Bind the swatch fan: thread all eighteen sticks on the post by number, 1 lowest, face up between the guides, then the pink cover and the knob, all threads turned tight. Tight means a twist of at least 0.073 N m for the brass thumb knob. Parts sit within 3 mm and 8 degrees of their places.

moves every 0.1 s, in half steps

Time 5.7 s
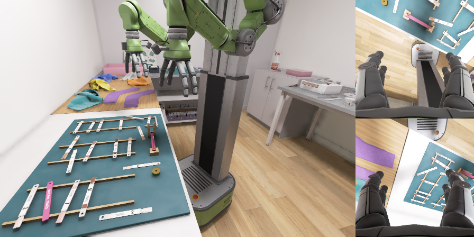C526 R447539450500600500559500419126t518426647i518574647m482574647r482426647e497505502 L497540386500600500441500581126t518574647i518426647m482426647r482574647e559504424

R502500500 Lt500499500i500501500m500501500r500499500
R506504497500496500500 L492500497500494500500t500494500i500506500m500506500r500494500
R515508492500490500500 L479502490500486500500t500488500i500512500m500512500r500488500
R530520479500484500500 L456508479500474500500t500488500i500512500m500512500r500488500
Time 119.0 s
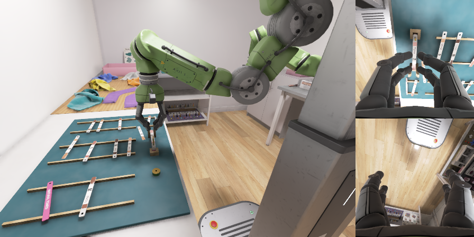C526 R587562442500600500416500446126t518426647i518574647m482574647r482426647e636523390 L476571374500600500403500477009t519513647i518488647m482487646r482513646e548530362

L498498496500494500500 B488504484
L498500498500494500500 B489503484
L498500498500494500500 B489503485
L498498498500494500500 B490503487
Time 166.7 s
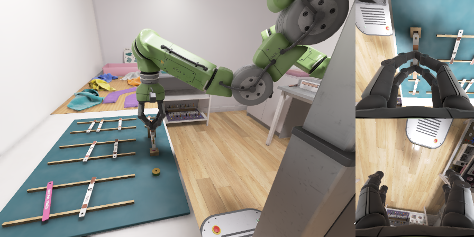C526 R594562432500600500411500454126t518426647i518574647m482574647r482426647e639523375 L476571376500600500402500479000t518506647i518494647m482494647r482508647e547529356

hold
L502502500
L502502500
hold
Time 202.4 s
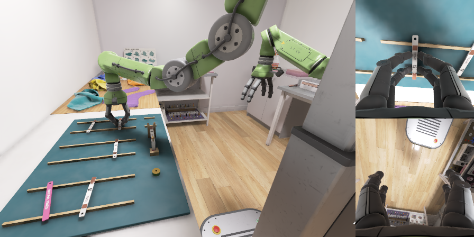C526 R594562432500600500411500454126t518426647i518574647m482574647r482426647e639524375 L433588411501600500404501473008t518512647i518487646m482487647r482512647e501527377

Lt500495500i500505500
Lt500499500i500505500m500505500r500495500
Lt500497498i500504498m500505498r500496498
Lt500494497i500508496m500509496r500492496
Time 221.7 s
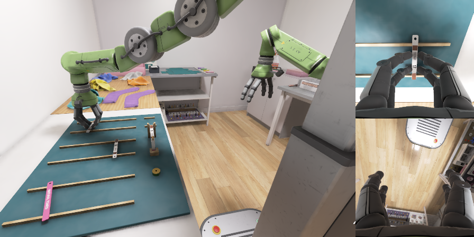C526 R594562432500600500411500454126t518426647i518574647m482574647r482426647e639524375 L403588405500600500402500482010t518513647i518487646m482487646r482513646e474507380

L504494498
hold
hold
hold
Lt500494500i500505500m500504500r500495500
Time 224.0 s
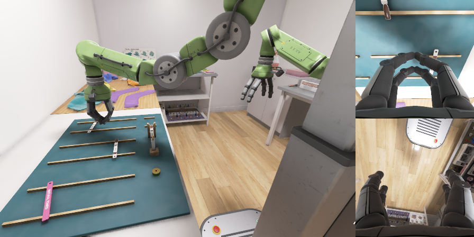C526 R594562432500600500411500454126t518426647i518574647m482574647r482426647e639524375 L424578397499600501402499482000t518505645i518494645m482494646r482505646e498524372

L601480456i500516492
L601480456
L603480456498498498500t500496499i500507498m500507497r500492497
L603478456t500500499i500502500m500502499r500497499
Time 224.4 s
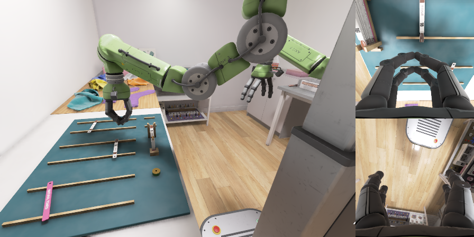C526 R594562432500600500411500454126t518426647i518574647m482574647r482426647e639524375 L446574388499600500402499480000t518505645i518494645m482494646r482505646e518530365

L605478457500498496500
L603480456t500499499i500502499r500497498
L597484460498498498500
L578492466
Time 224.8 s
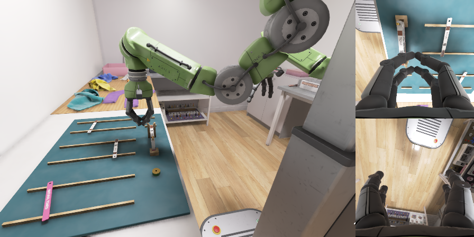C526 R594562432500600500411500454126t518426647i518574647m482574647r482426647e639524375 L468569379499600501402499479000t518507646i518493646m482493646r482506646e539529358

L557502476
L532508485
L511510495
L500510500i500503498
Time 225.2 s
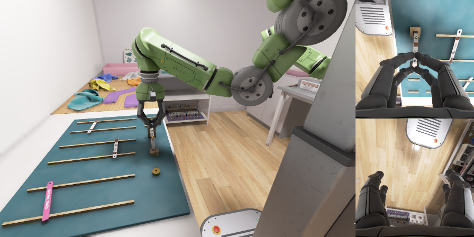C526 R594561432500600500411500454126t518426647i518574647m482574647r482426647e639524375 L476570376500600500402500479000t518506646i518493646m482493646r482506646e547529356

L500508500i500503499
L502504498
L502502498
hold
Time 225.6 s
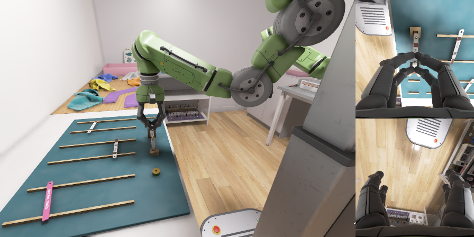C526 R594562432500600500411500454126t518426647i518574647m482574647r482426647e639524375 L476572376500600500402500479000t518506646i518493646m482493646r482506646e547530356

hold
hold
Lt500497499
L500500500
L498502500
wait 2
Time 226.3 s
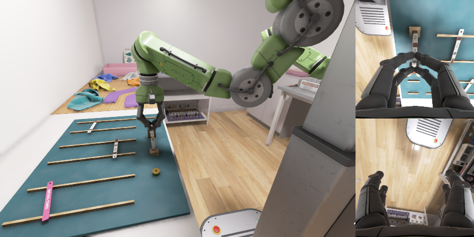C526 R594562432500600500411500454126t518426647i518574647m482574647r482426647e639524375 L475572376500600500402500479000t518506646i518493646m482493646r482506646e546530356

hold
L492492503t500499500m500502499r500498499
L477488510t500502501i500499500m500498500r500502500
L447494523t500506500i500495500m500494500r500507500
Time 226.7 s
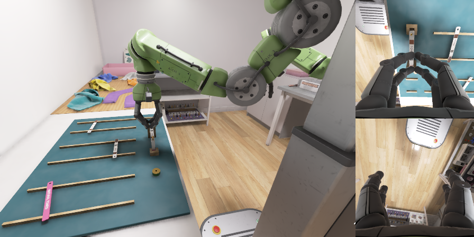C526 R594561432500600500411500454126t518426647i518574647m482574647r482426647e639524375 L472571377500600500402500479000t518507646i518492646m482492646r482507646e544530357

L420506534t500506501i500494501m500493501r500508501
L405512538500502500500t500505500r500506501
L401514540m500497500
L403512540502502502500i500499500
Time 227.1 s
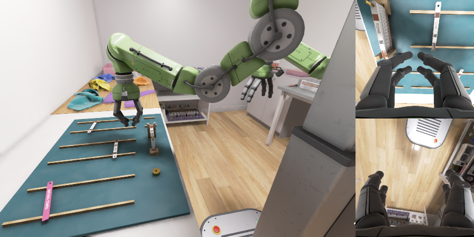C526 R594562432500600500411500454126t518426647i518574647m482574647r482426647e639524375 L451574386501600499402501480009t518513646i518487647m482486647r482513647e524530363

L405512540502504502500m500501500
L405512538r500499500
L404512538
L403512540502502502500
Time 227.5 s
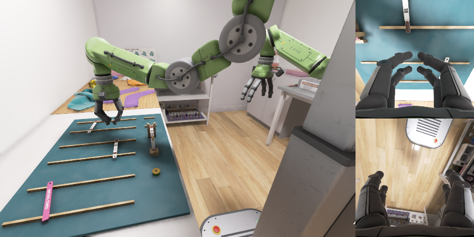C526 R594561432500600500411500454126t518426647i518574647m482574647r482426647e639524375 L430577394502600499402502481010t518513646i518487647m482487647r482513647e504526370

L403514540502504504500
L405514538
L412514535
L431516529502502502500
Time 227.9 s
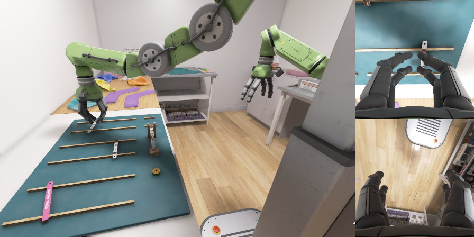C526 R594562432500600500411500454126t518426647i518574647m482574647r482426647e639524375 L410581402501600499401501483010t518513646i518487647m482487647r482513647e484516377

L452518519
L477514510
L494510501
L502508498
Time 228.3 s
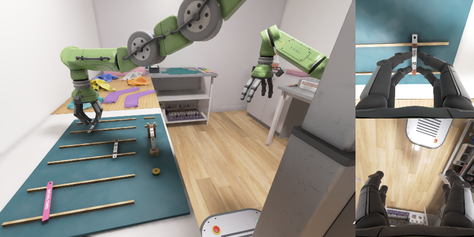C526 R594562432500600500411500454126t518426647i518574647m482574647r482426647e639524375 L405584404501600500401501484010t518513646i518487647m482487647r482513647e476509380

L502506498
hold
hold
hold
hold
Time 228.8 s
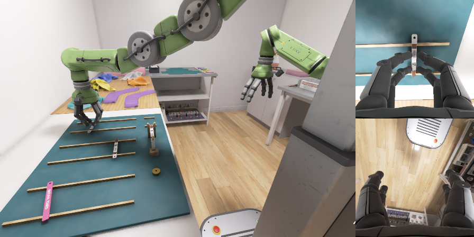C526 R594562432500600500411500454126t518426647i518574647m482574647r482426647e639524375 L405585405501600500401501484010t518513646i518487647m482487647r482513647e476509380

L504496498
hold
L504496498
hold
hold
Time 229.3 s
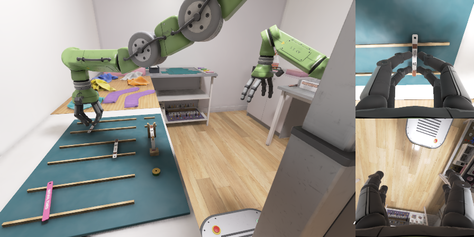C526 R594562432500600500411500454126t518426647i518574647m482574647r482426647e639524375 L405585405501600500401501484010t518513646i518487647m482487647r482513647e477509380

L504504498
L506510497
L506512497
L504510498
